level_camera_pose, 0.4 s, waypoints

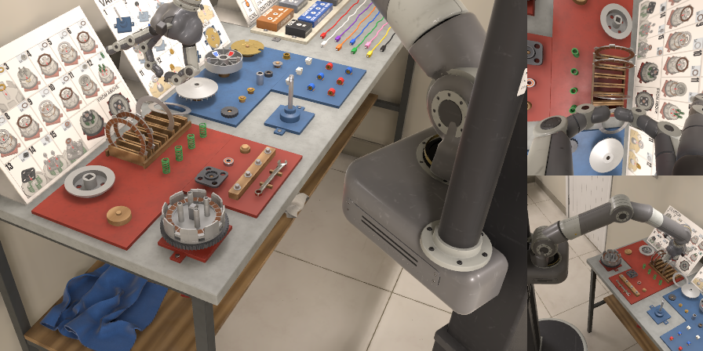R -230 689 1255, -37 92 -13, -86 -28 42, 5, tips 0 -20 158, 30 125 157, 0 8 160, -30 125 157. Base. Camera 862, 0 61 79, 100 -1 0
R442672564463592487414472542005t500500500i500500500m500500500r500500500 B500500500

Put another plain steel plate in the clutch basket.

R442672564464592487414472542000t500508500m500498500 B515500501
